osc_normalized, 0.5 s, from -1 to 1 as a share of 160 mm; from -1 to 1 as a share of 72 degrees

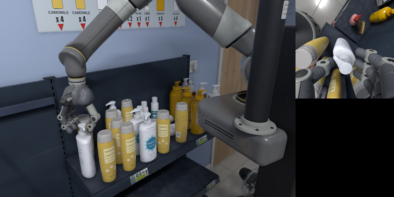R 424 511 228, 4 4 -100, 64 76 6, 47, tips 0 -36 176, 30 34 178, 0 34 178, -30 34 178. Base. Camera -368 568 601, 86 -38 -33, -41 -91 -3

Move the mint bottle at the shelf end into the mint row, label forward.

[-0.004, -0.001, -0.109, 0.000, 0.000, 0.000, 0.83, 0.000, 0.079, -0.023, 0.000, -0.051, -0.011, 0.000, -0.050, -0.011, 0.000, -0.051, -0.011, 0.000, 0.000, 0.000]
